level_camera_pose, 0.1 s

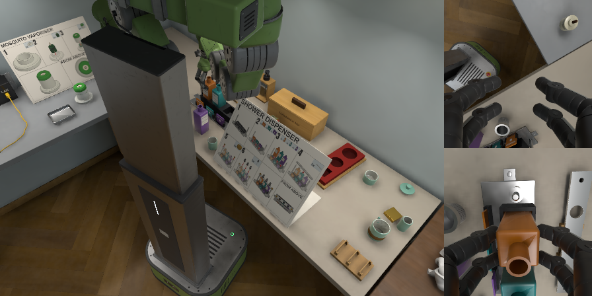R -68 917 1219, 0 100 -1, 76 0 65, 41, tips 18 -28 146, 18 29 146, -18 29 146, -18 -28 146. L -442 796 1159, 0 100 0, -12 0 99, 39, tips 18 28 147, 18 -28 147, -18 -28 147, -18 27 147. Base. Camera 1039, -1 75 66, 100 1 0
R483729555500600499576500565041t500500500i500500500m500500500r500500500 L390699540500600500488500599039t500500500i500500500m500500500r500500500 B500500500

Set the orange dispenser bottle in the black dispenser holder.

R483729555500600500576500565027t500508498i500487497m500487497r500513497 L390699540500600500487500599040i500499500m500499500
